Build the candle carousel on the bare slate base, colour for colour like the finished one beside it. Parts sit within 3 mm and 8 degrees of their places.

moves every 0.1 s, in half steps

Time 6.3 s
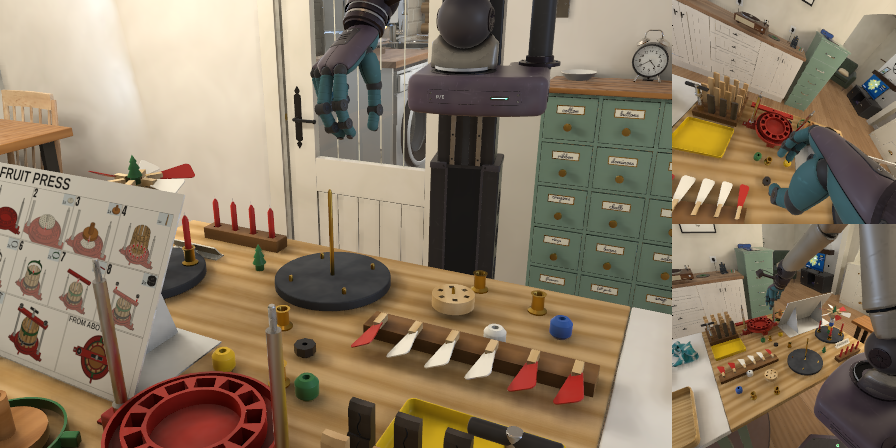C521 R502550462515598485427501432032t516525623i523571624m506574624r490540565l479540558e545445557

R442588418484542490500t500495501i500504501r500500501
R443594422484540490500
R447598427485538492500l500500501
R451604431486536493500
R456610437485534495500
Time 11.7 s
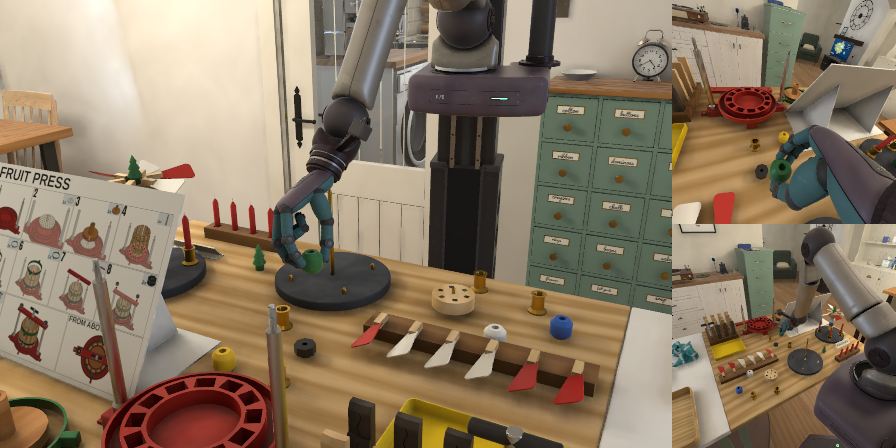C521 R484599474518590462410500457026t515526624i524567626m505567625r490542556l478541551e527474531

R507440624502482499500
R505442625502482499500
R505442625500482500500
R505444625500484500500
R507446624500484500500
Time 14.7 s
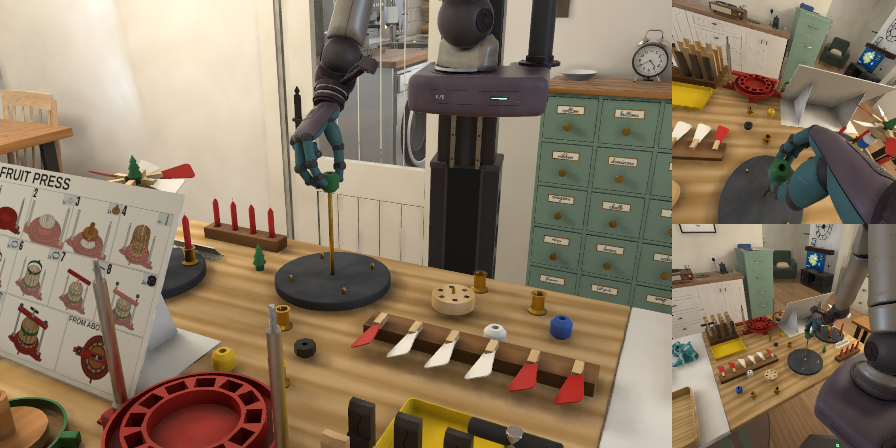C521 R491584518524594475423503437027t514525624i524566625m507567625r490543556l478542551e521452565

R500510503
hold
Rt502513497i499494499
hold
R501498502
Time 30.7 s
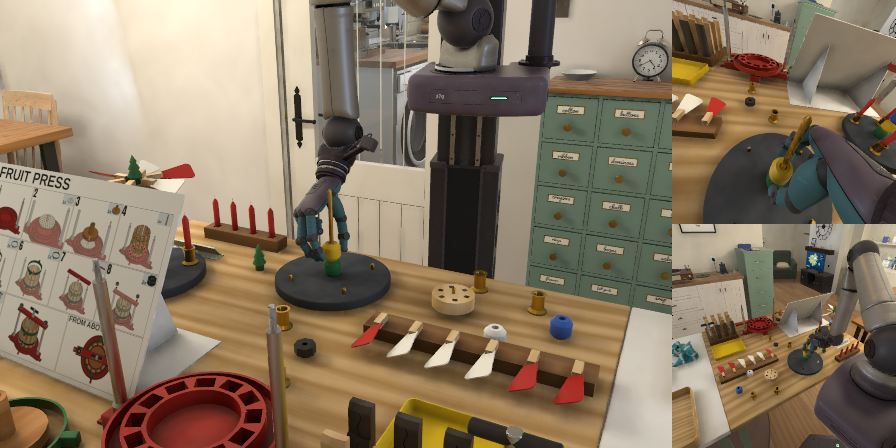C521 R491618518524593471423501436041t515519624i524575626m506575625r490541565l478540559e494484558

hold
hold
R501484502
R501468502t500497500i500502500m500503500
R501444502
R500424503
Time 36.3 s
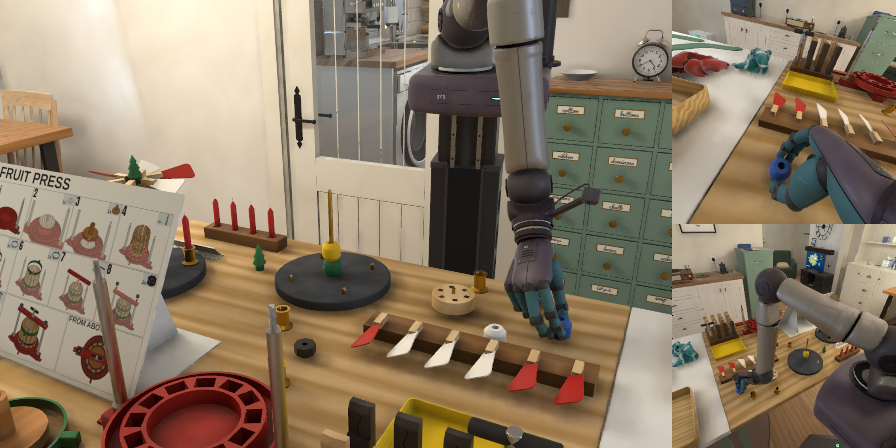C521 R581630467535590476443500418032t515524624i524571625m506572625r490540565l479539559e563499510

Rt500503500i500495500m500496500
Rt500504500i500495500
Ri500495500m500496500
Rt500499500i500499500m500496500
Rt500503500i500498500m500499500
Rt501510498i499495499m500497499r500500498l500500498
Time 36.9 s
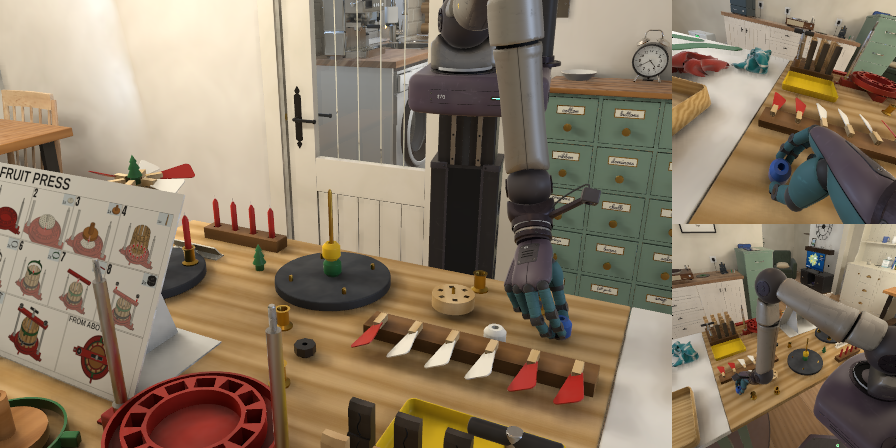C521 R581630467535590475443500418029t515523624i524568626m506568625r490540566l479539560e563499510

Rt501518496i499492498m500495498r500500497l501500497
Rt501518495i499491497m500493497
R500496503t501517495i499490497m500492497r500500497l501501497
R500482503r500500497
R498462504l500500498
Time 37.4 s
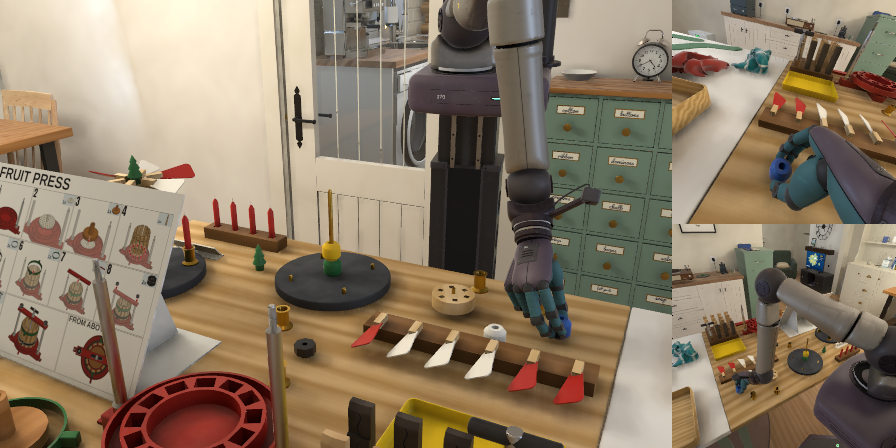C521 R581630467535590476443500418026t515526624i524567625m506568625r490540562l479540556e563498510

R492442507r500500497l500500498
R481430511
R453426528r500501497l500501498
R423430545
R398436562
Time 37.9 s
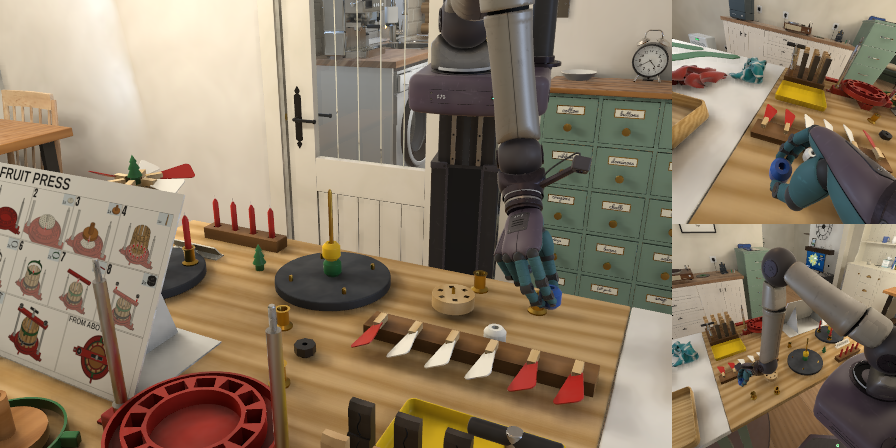C521 R575617470535590475443500418026t515526624i524567625m506568625r490541558l479541553e558485515

R387442568r500501499l500501498
R386446570
R384448568
R383448569500502500500r499501499
R384448571
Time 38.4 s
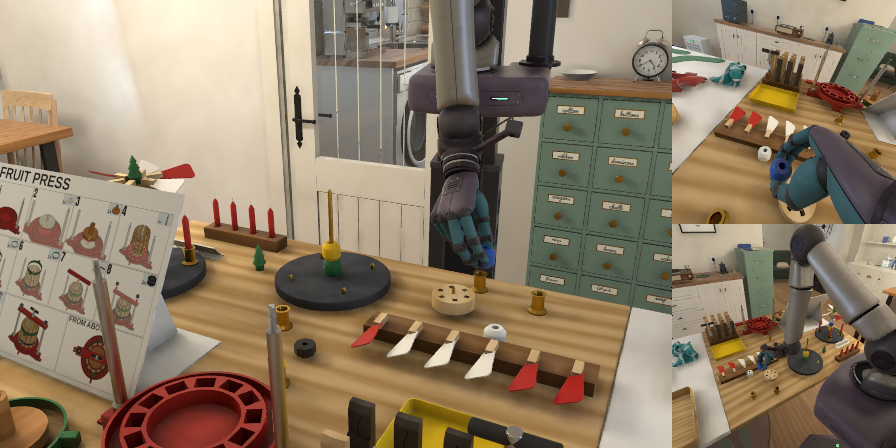C521 R551605484535590475443500418026t515526624i524567625m506568625r490542557l478542551e538473527

R384448571
R384448571502504499500
R384446571e436448600
R383446569500504500500
R384446571500504500500
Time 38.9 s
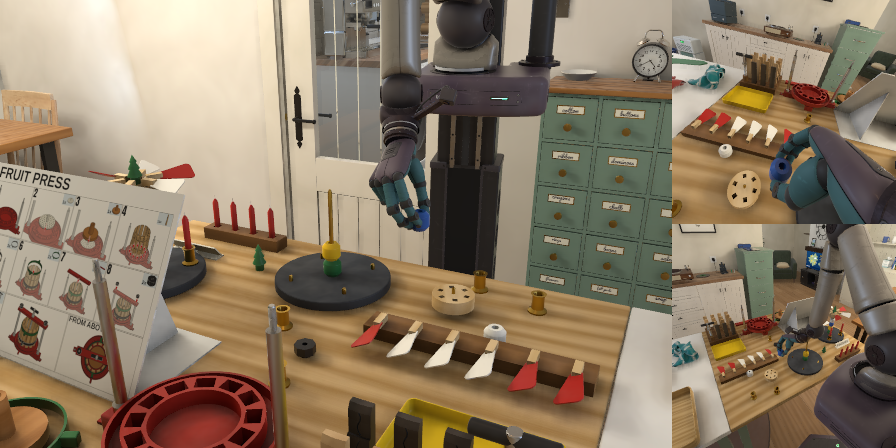C521 R526594498534590475441500419026t515526624i524567625m506568625r490542556l478542551e522462546

R383448569500506500500
R384448571500506500500
R386448570500506500500
R386448570500506500500
R389448567e497474582
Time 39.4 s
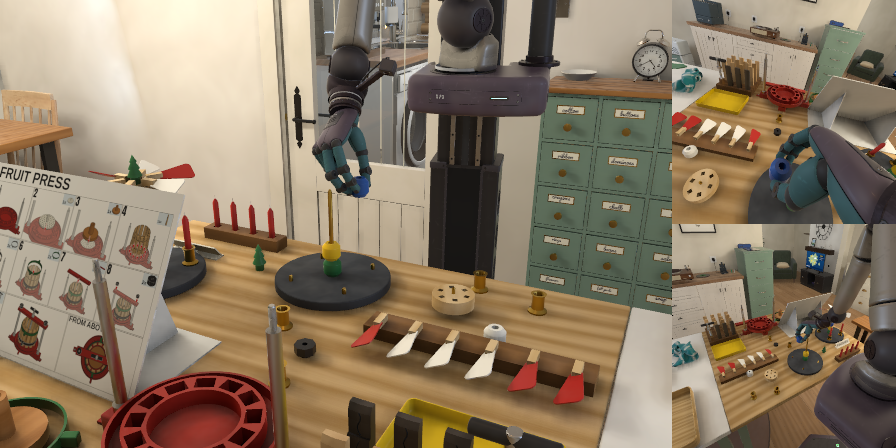C521 R501583513533590473437500422026t515526624i524567625m506568625r490542556l478542551e515454570

R405456558500504500500e503480558
R424466547500504500500e504488539
R454488532
R473504518
R491518508
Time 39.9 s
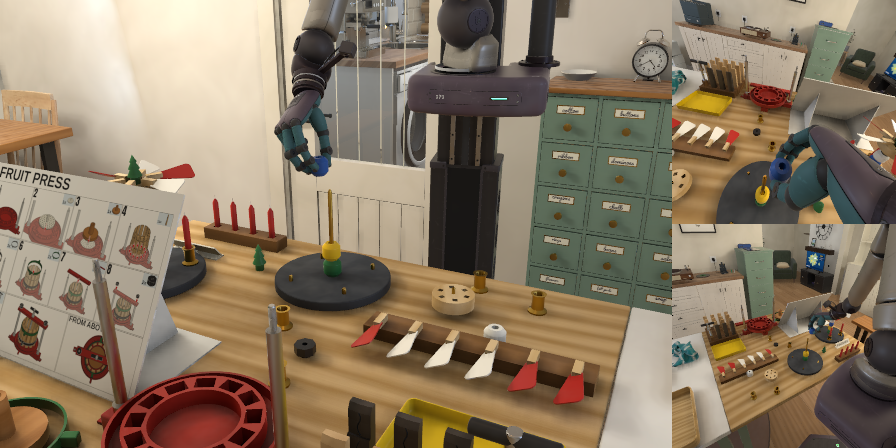C521 R486577522533590472435500424026t515526624i524567625m506568625r490542556l478542551e514452578

R497520503
R501516502
hold
hold
hold
hold
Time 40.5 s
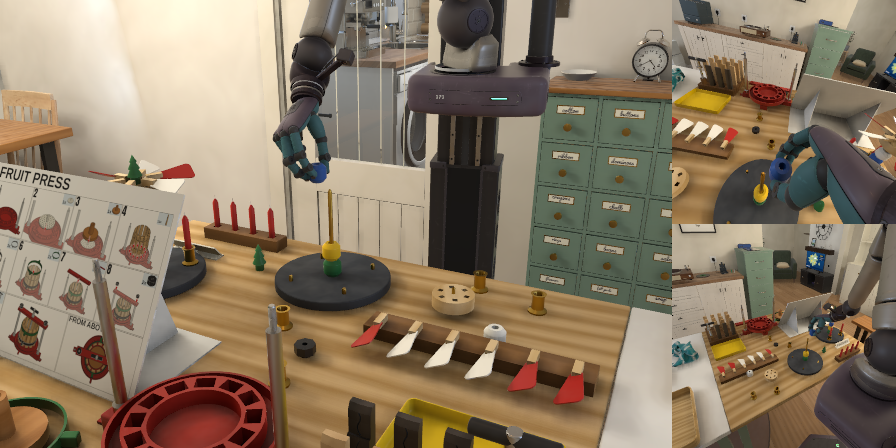C521 R486580522533590472435500424026t515526624i524567625m506568625r490542556l478542551e512454577

hold
hold
R504500502
hold
hold
R503498500
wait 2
R510502494
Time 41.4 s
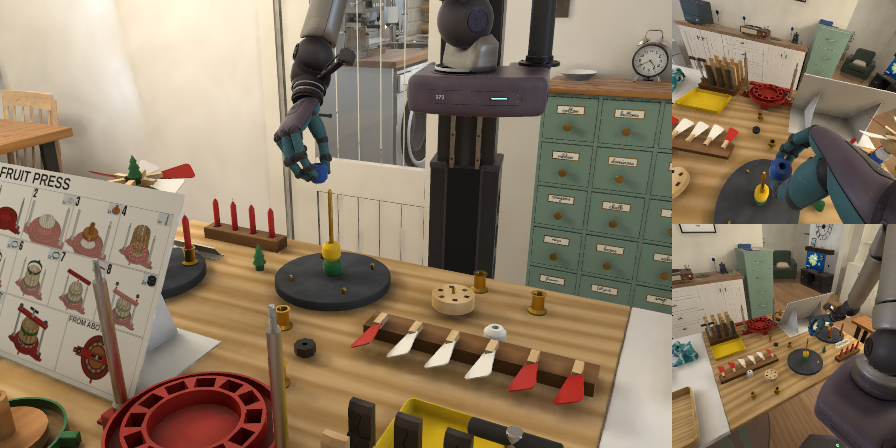C521 R486580522533590472435500424026t515526624i524567625m506568625r490542556l478542551e512454577

R521504487
R528508481
R528510481
R521512487
R510514494
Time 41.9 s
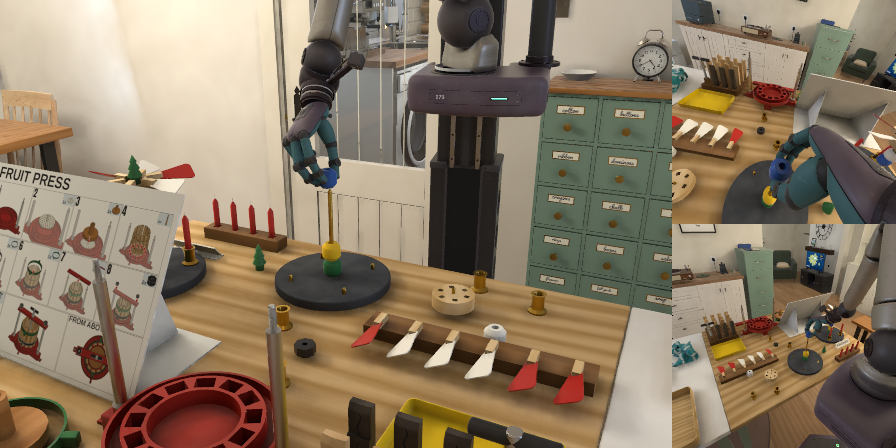C521 R490582518533590472435500424026t515526624i524567625m506568625r490542556l478542551e512455575

R504514499
R501514502
hold
hold
R501500502
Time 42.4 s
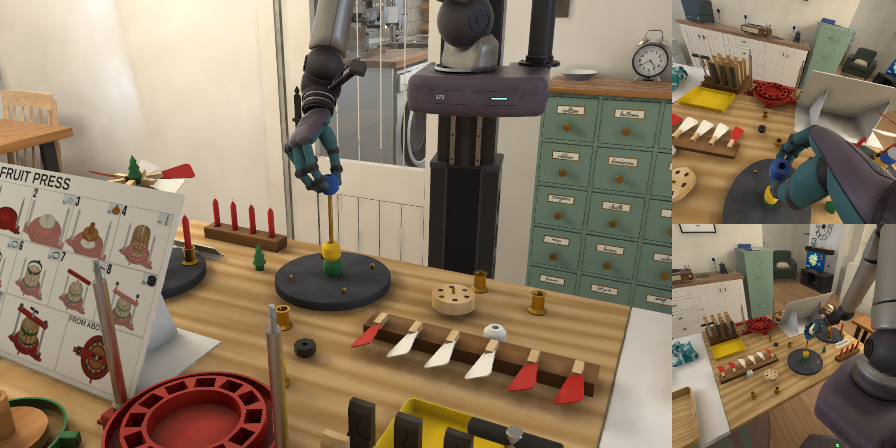C521 R491585518533590472435500424026t515526624i524567625m506568625r490542556l478542551e510456574

hold
hold
R503512500503500503500
R503530500505500506500
R503556500
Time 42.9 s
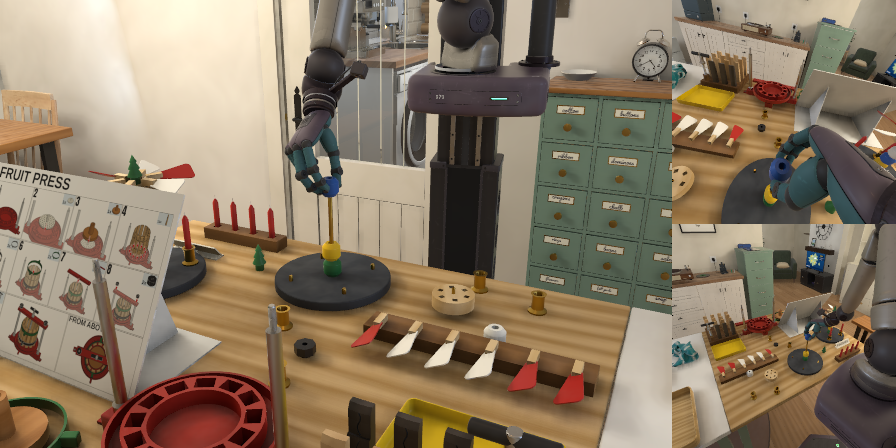C521 R491587518532591473435500424026t515526624i524567625m506568625r490542556l478542551e509457572

R501574502
R501586502
R501586502
R501574502
R501556502
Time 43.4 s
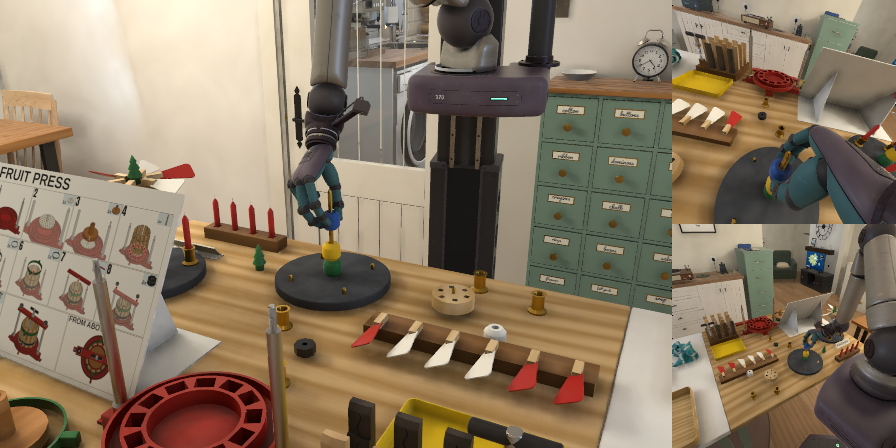C521 R491603518531592474435501424026t515526624i524566625m506568625r490542556l478542551e500471564

R501538502
R501526502t502513497i499493499m500494498
R501514502t501504499i500498499m500498499
R501506502t500499500i500501500m500501500
Rt499497500i500503500m500503500
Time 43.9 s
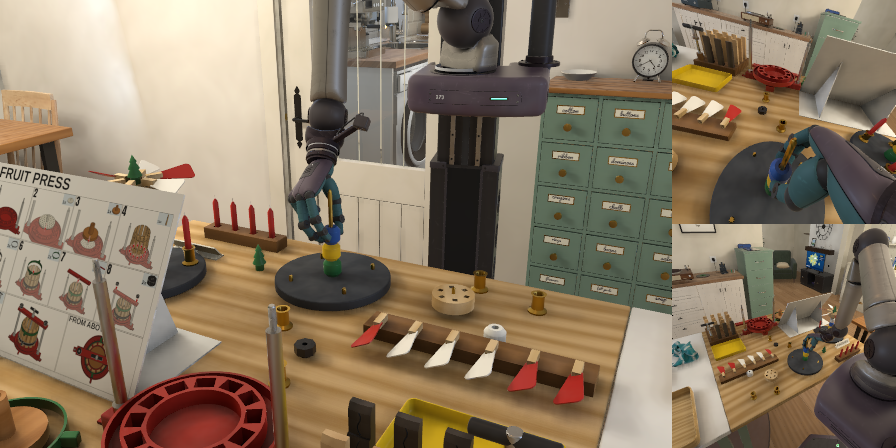C521 R491609518530592474435500424028t516525624i524567625m506568625r490542556l478542551e497476562

R501498502t499495500i500505500m500505500
R501484502t499494500i500507500m500507500r500500503l500498504
R503466500t500494500i500507500r500499504l500499503
R506440500t500495500i500506500m500505500r501497505l501498506
R509418498498502501500r500499505l501500503
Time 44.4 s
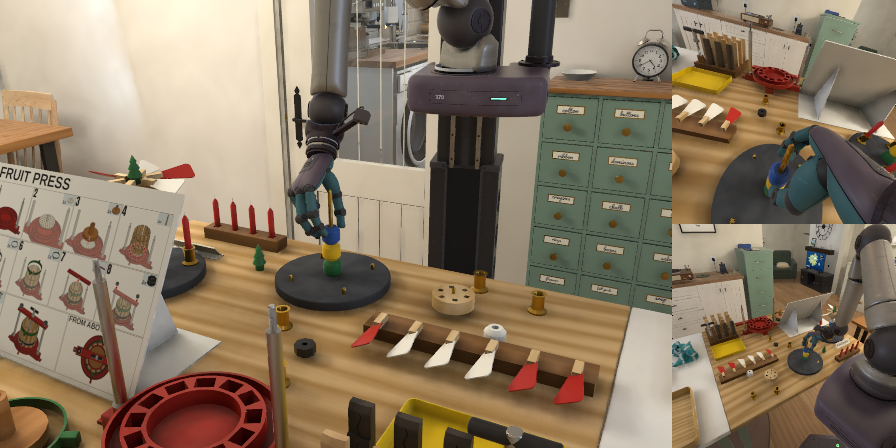C521 R491605518530592474435500424043t515517624i524576625m506576625r490541560l478540554e499472563

R519398486498512501500r500500504l500500503
R536390471500522500500r500501503l500500502
R556406454500534500500r500500502
R569434443500542500500r500500502
R575468440499548498500l501500501
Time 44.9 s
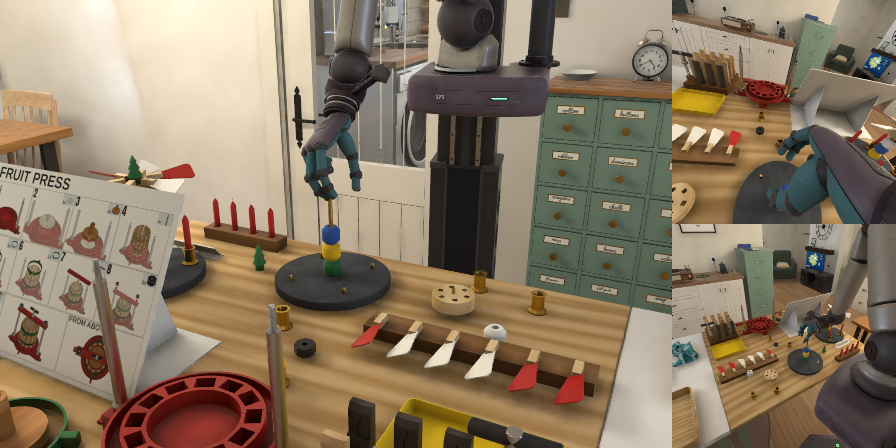C521 R499585511525592469423500436047t515516624i524578625m506578625r490540565l478540558e519454563

R577492439499550498500r500500501
R575508440500550500500
R574518439500550500500l500499501
R574526439500550500500
R575532437498550501500
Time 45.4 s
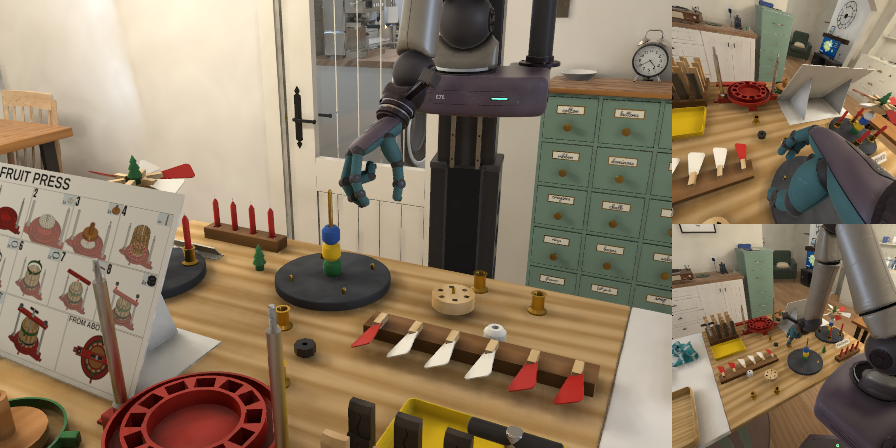C521 R514586497514591462406500467047t515516624i524578625m506578625r490540566l479539560e543455543

R577538439498550501500
R575540437498552501500
R575544437498552501500
R577546436497550500500
R578548438499550498500
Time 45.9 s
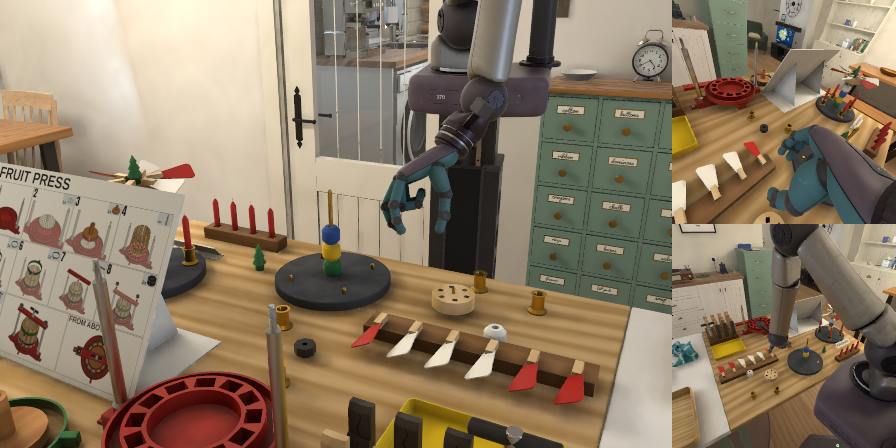C521 R529595483498591459400499503047t515516624i524578625m506578625r490540566l479539560e572466528

R577550439499550498500
R575554440499552498500
R575558440500552500500
R577562439499550498500
R574566439499548498500
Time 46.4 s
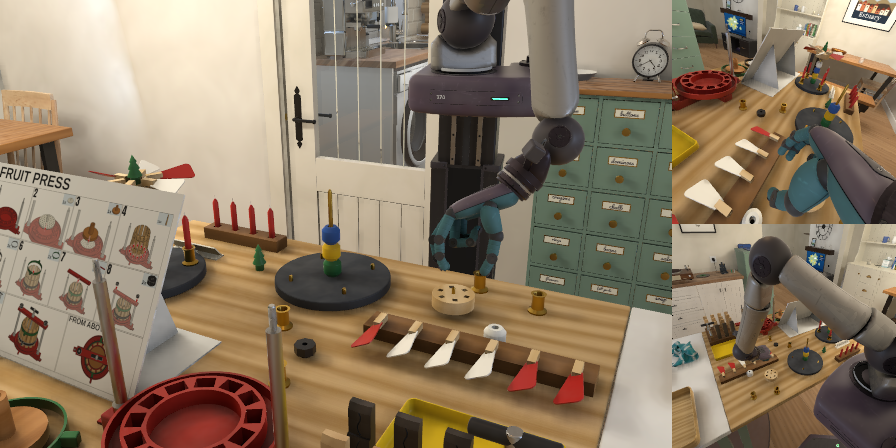C521 R545607469483591461408499539047t515516624i524578625m506578625r490540566l479539560e577482518

R562568449499542498500
R548566461500532500500
R529554478500520500500
R513536491
R503518497
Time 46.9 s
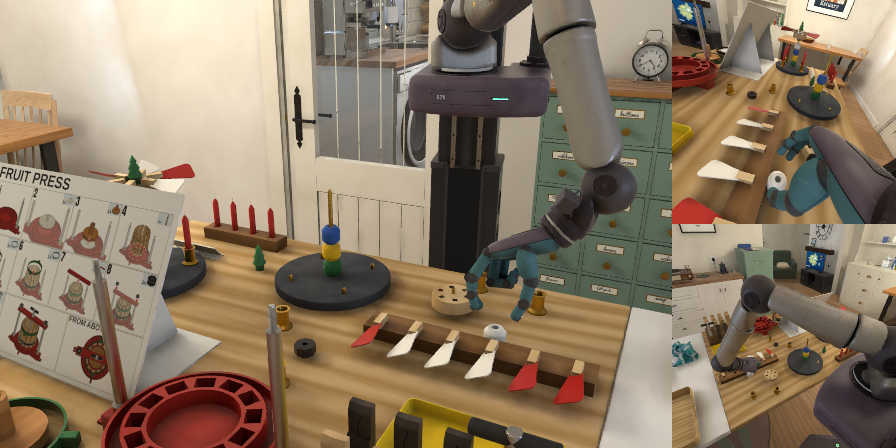C521 R555619462475591466418499558047t515516624i524578625m506578625r490540566l479539560e579500511

R498506501499500498500
hold
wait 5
R497498503
hold
hold
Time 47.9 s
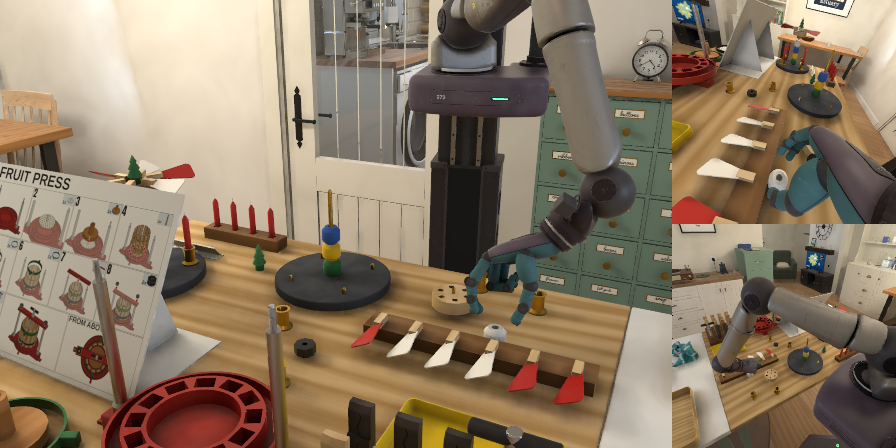C521 R555621461475591466419500558047t515516624i524578625m506578625r490540566l479539560e578501511

R498512504
R500526506t500505500i499495500m500496500
R500542506e509534495
R500546506e510540494
R500540503i500499500m500500501
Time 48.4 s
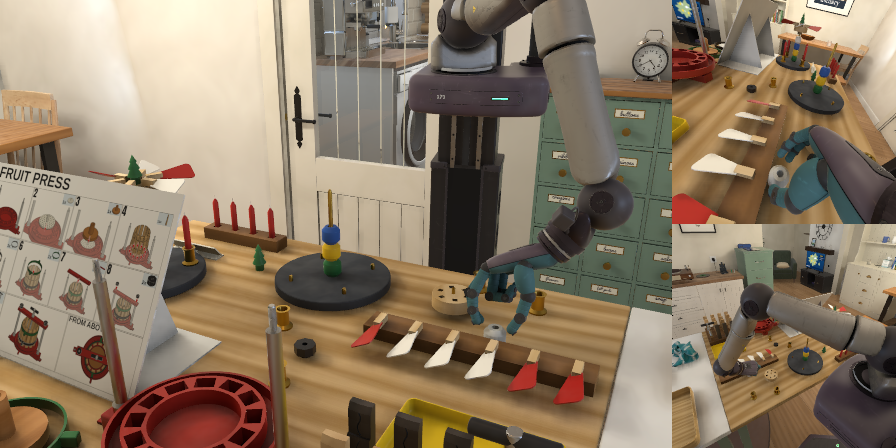C521 R555626462475591466419500558038t515520624i523573625m506574625r490540566l479539560e580506510

R498530504t500507499i500497500m500497500r500500499l500501499
R498516501t500502500i500499500m500499500r500499500l501500500
Rt501508499i500495499m500496499r500500498l500500498
Rt500497501i500501500m500500501r500500501l500500501
Rt500502500i500496500m500495500
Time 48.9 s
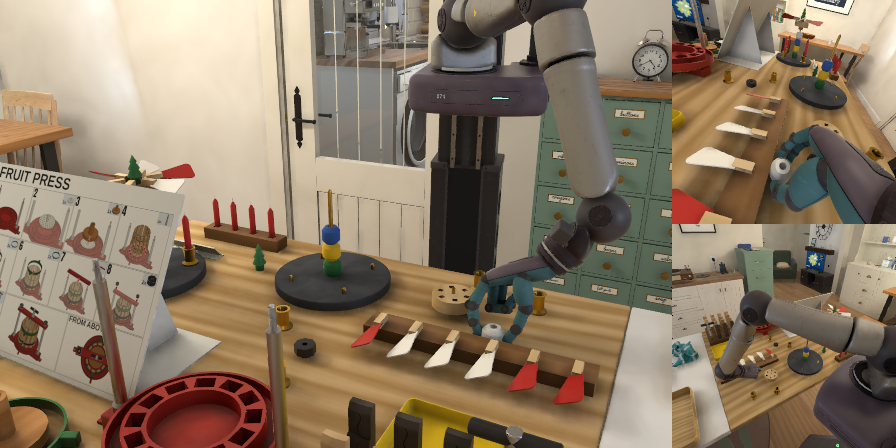C521 R555630462475591466419500558030t515525624i523570625m506571625r490540565l479539559e580510509

Rt500500501i500500501m500499500r500500501l500500501
Rt501509498i500496499m500496498r500500498l501500498
Rt501515496i499494498m500494498r500500497
R498496504t501516496i499492498m500493498r500500497l501501497
R498482504m500492498r500500497l501500497
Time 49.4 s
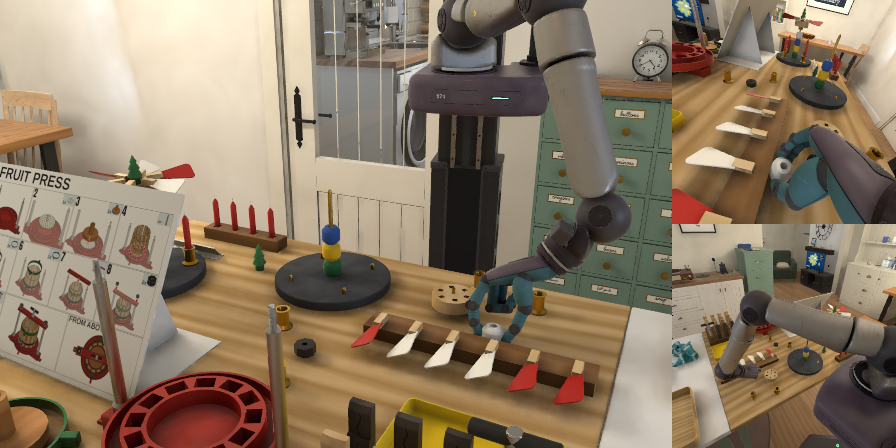C521 R555630462475591466419500558027t516527624i523569625m506570625r490540564l479539557e580509509

R494462508r500500497
R478436524i499492498r500500497l500500498
R457418545499498498500r500500497l500500498
R436410566e478390530
R423412580500496500500r500501497l500501498
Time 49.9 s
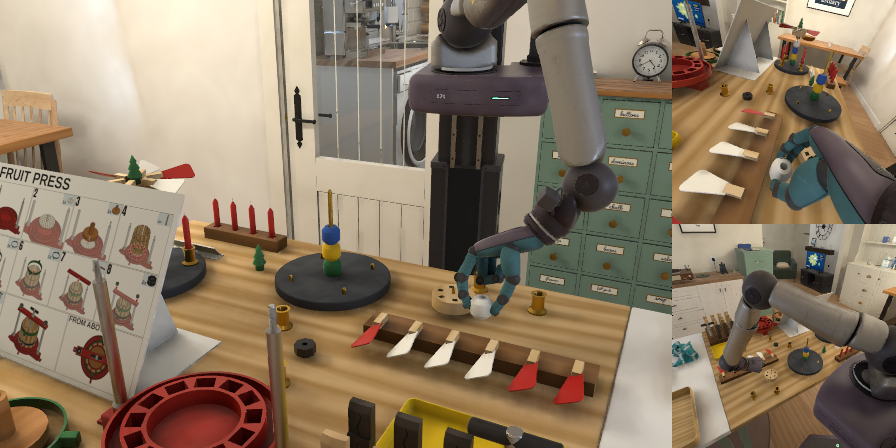C521 R549618468476591465418501557026t516527624i523568625m506569625r490540559l479539554e577495512

R417418588
R414424590501496502500
R411428593t500515496r499501499l500501498
R412430594500498500500
R411432596500498500500e474422552
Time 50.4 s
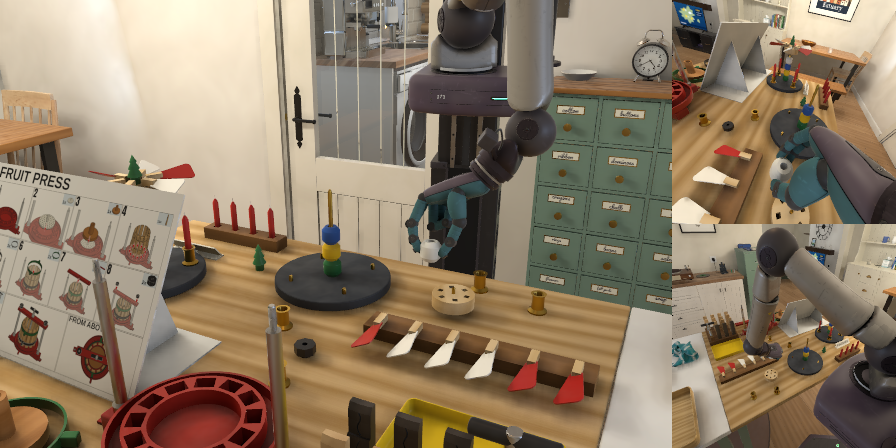C521 R531602486477591465417500555026t515527624i524568625m506569625r490541557l478541551e571474521

R411434596500496500500r500501499e478426554
R409436597e476432555
R409436597500496500500e475436556
R409438597e472440559
R411438596500498500500e472444559
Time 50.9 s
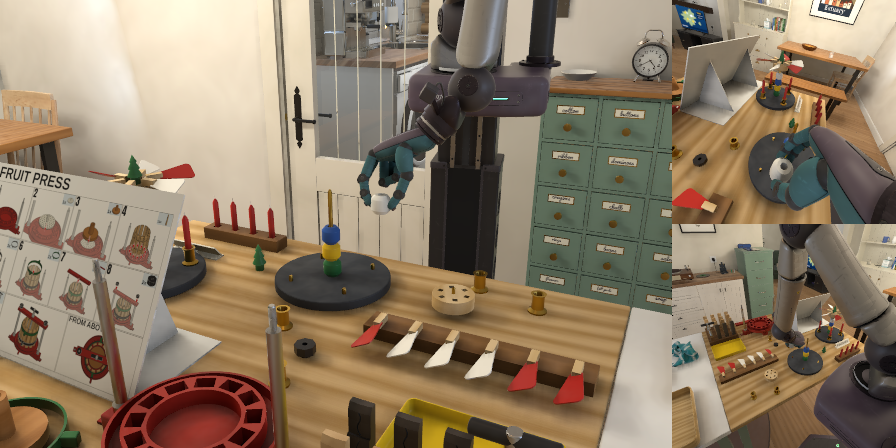C521 R512588505478591464415501553026t515527624i524568625m506569625r490542556l478541551e565459533

R411442593500498500500e470450557
R417448588
R432464572501498502500
R452478555501498502500
R472496532
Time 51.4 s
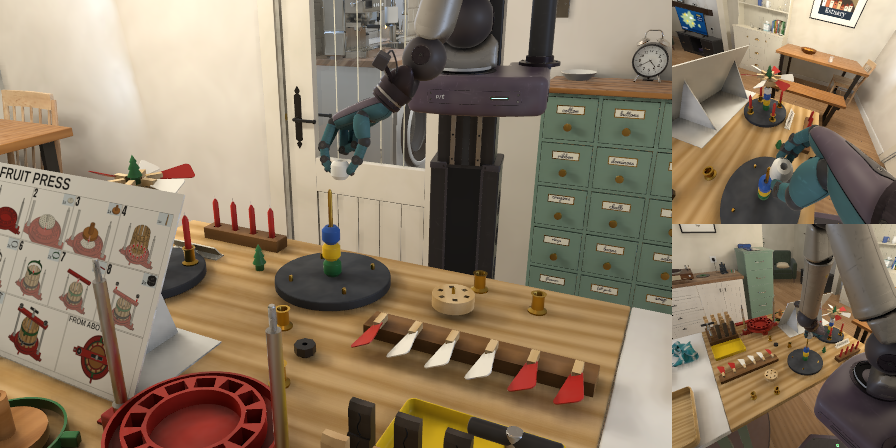C521 R496579522479591464414500551026t515527624i524568625m506569625r490542556l478541551e560451543

R486508515
hold
hold
hold
hold
hold
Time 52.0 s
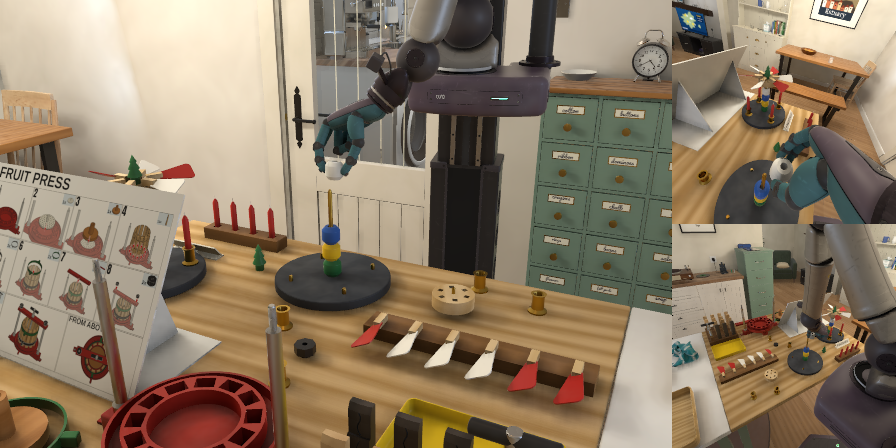C521 R494580523478591464414500551026t515527624i524568625m506569625r490542556l478541551e559452542

R496502495503500497500
R492504488508500493500
R488506476511500491500
R485506471514500488500
R488508474512498490500
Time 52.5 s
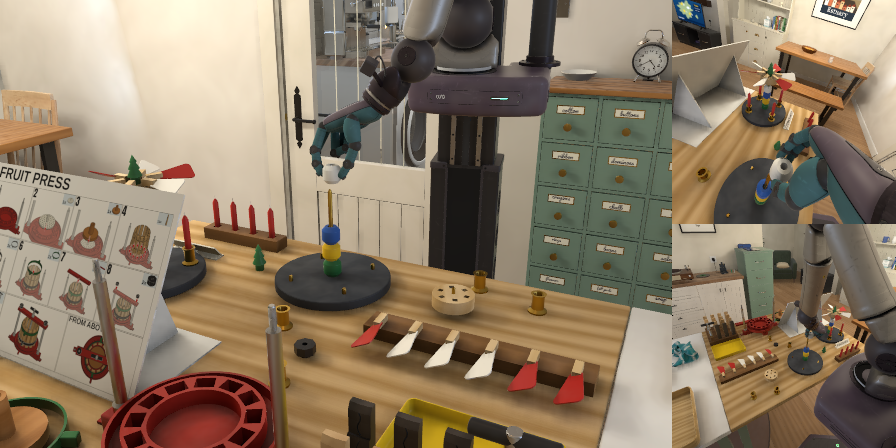C521 R493581520482593469414501551026t515527624i524568625m506569625r490542556l478541551e557453541

R490510482509500492500
R496512493
R497514497
R498514501
R500514503
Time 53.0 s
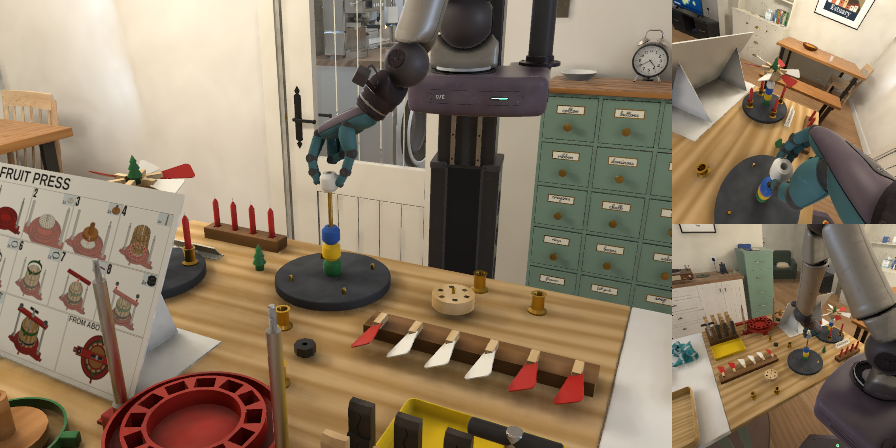C521 R492584518485595473414502551026t515527624i524568625m506569625r490542556l478541551e554455540

hold
hold
hold
hold
Rt502515496i499493499r500501499
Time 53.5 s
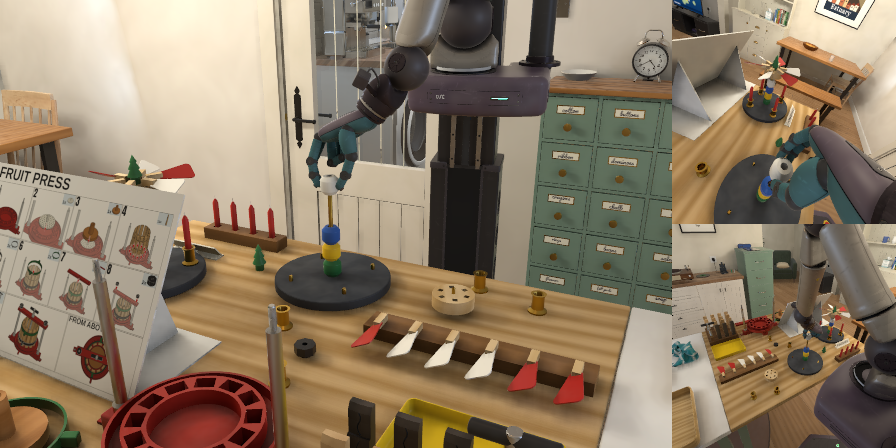C521 R492585518485595473414502551026t515527624i524568625m506569625r490542556l478541551e554456538

hold
R500500503
hold
hold
R500514503
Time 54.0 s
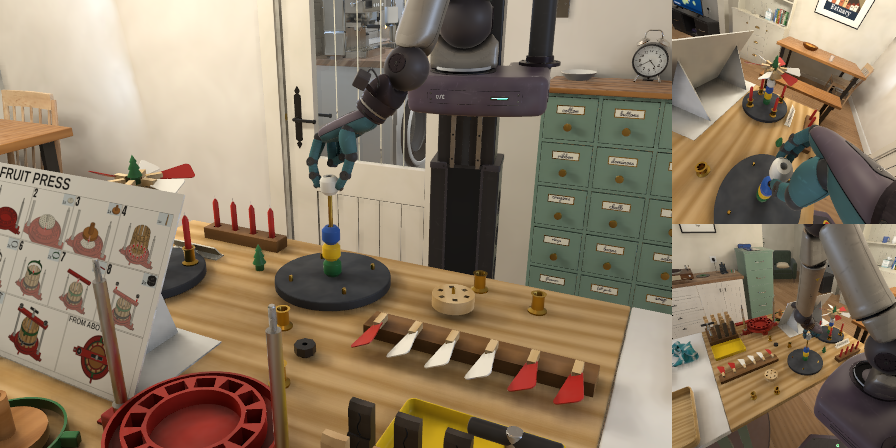C521 R492585518485595473414502551026t516527624i524568625m506569625r490543556l478541551e554456538

R500530503e505526469
R500554503e510548447
R501568502e510562436
R501566502e509564440
R500556503e506554452
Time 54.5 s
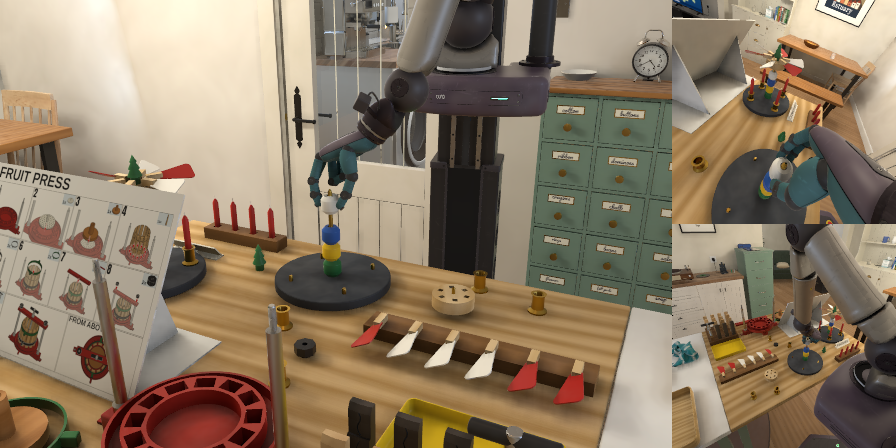C521 R492596518485595473414501551026t516527624i524568625m506569625r490543556l478541551e555465529

R501538504e505538469
R501526504t500511497i499495498m500495498e503526479
R500514503500498497500t500504499i500498499m500498499e502514487
Rt500499500i500501500m500501500e502508493
Rt500497500i500503500m500503500
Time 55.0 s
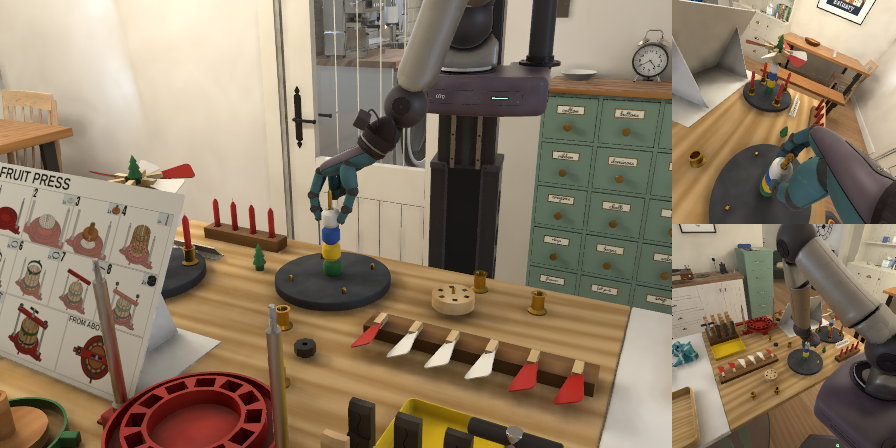C521 R492601518486595473414502551028t517526624i524569625m506569624r490543556l478541551e556471524

R500498503t500495500i500505500m500505500
R498484501t499494500i500506500m500506500r500498504l500500503
R498468501m500503500r500499503l500499503
R496454498500496500500i500502500r500498507l501498506
R495448494503490500500t499500500m500501500r500499508l501498507
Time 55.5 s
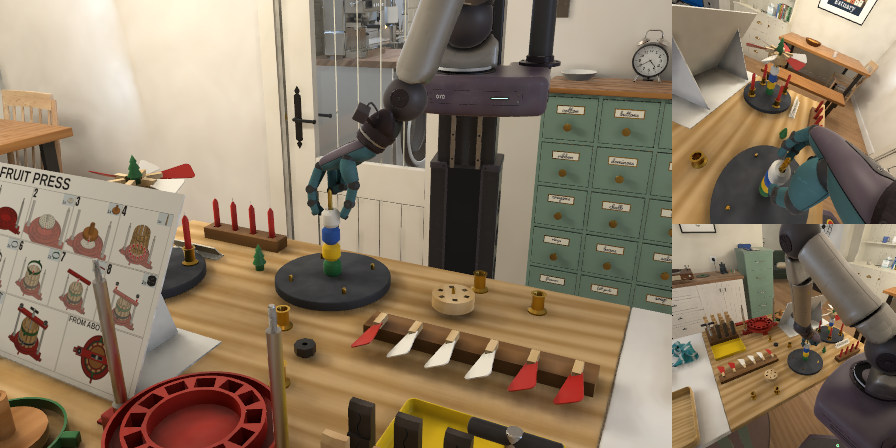C521 R492597518487595473414502550040t516520624i524575625m506575625r490541559l478540554e556467527

R487454482504478499500t500506500i500498500m500499500r500499506l501499505
R481466472506466498500t500501500m500498500l500500503
R476480463507458496500t500505500i500498500
R473488460509454498500t499498500r500500501
R475496458509452498500
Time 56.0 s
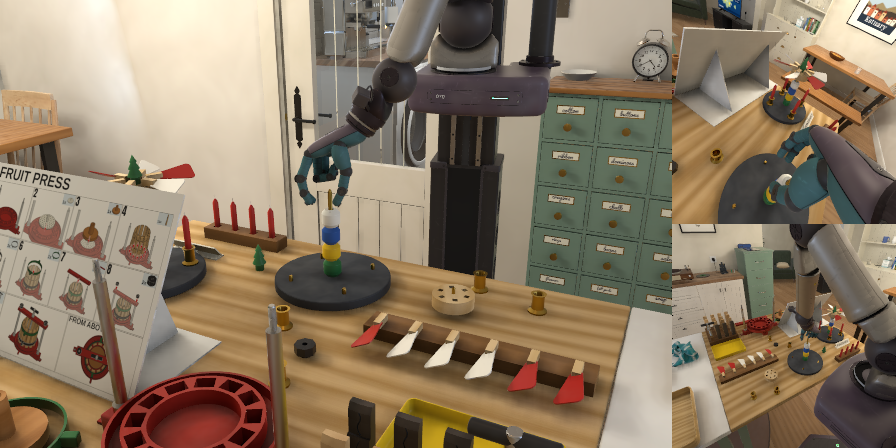C521 R488591511494597475404502529035t515523624i524573625m506573625r490540566l479539559e554461532

R475500458510452499500
R475504458510452499500
R473504457508452501500
R475506456508452501500
R475508456508452501500
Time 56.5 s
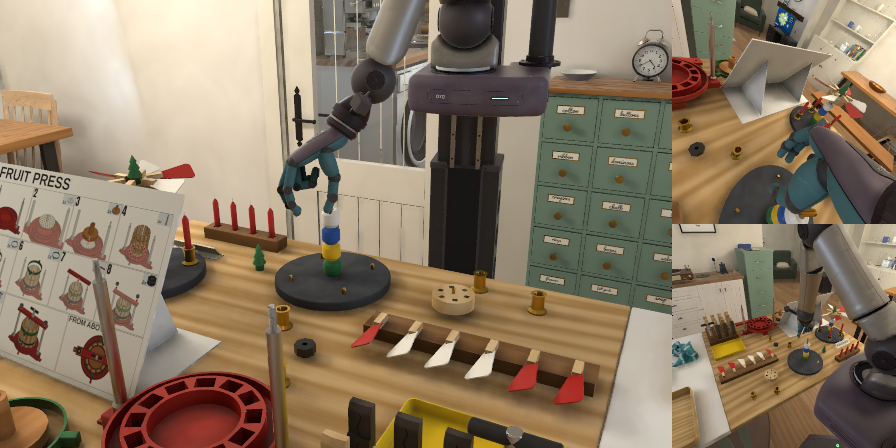C521 R483592502502598482400501494037t515521624i524573625m506573625r490540566l479539560e544462534

R476510457510452502500
R476512457508452503500
R476516457508452503500
R476518457508452503500
R476524457507452505500
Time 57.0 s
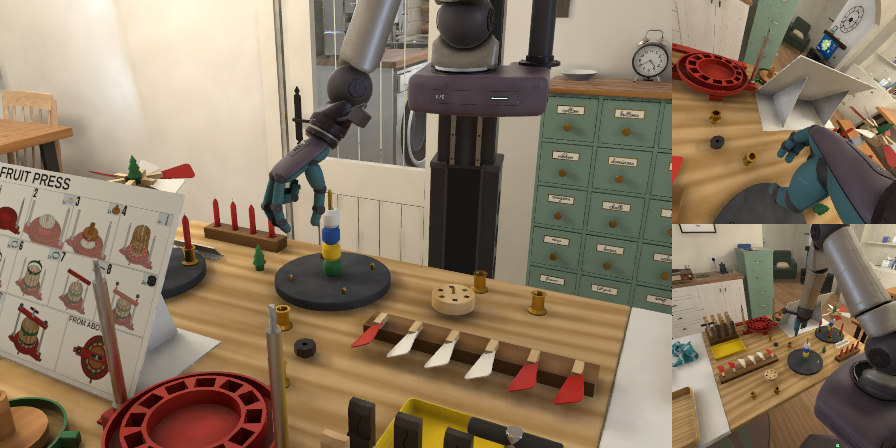C521 R478595493505599491408501460037t515521624i524573625m506573625r490540566l479539560e531465537

R476528457507452505500
R477538459505452506500
R476548457507452508500
R479568457507454508500
R482586460505458506500
